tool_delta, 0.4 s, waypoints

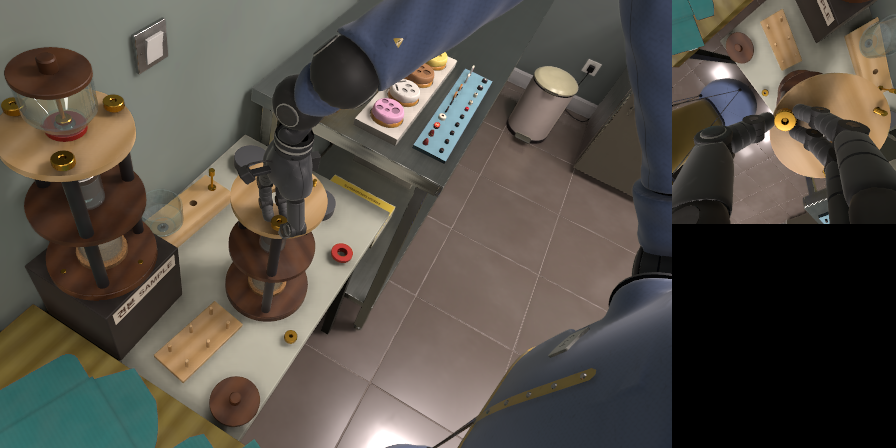R 33 720 575, 0 100 0, -41 0 91, 20, tips 0 -23 177, 15 20 178, -15 18 178. Camera 1816, 14 77 62, 98 -18 0

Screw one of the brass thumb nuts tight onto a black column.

R501500500500500589485t500504499i500498499m500498499
